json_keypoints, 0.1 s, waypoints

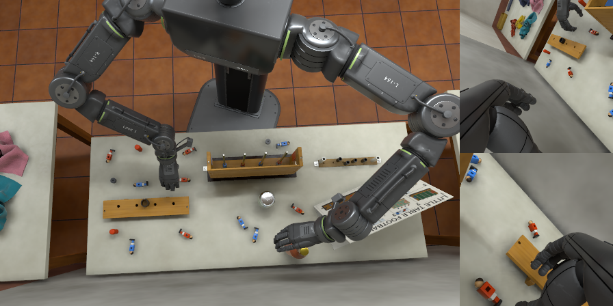R 412 -96 751, 1 -6 -100, 93 37 -1, 42, tips 13 12 105, 18 67 105, 3 67 105, -10 67 102, -23 69 92. L 502 320 987, 33 9 -94, -26 96 0, 81, tips 13 10 103, 18 -89 104, 3 -90 105, -11 -90 102, -24 -88 86. Base. Camera 521 143 1946, -20 -6 -98, -29 96 0
{"right": {"points": [411.0, -88.4, 870.9, 383.3, -107.1, 751.5, 441.0, -84.2, 750.7], "thumb": [12.5, 12.0, 104.6], "index": [17.6, 66.8, 105.2], "middle": [3.4, 66.8, 104.8], "ring": [-10.4, 67.4, 102.3], "little": [-23.4, 69.1, 91.9]}, "left": {"points": [463.2, 309.1, 1099.6, 489.2, 368.9, 987.0, 515.7, 271.9, 986.5], "thumb": [12.7, 10.4, 103.3], "index": [17.7, -89.1, 104.2], "middle": [3.4, -89.6, 105.2], "ring": [-10.5, -90.1, 102.1], "little": [-23.6, -87.9, 85.7]}, "base": [0.0, 0.0, 0.000]}

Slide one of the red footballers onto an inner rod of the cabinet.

{"right": {"points": [407.5, -77.9, 844.5, 378.8, -89.5, 724.5, 437.5, -70.8, 724.5], "thumb": [13.1, 11.5, 104.1], "index": [17.6, 66.9, 105.2], "ring": [-10.5, 67.1, 102.3]}, "left": {"points": [462.8, 308.7, 1099.5, 488.8, 368.5, 987.0, 515.4, 271.4, 986.5]}, "base": [0.2, 0.5, 0.000]}
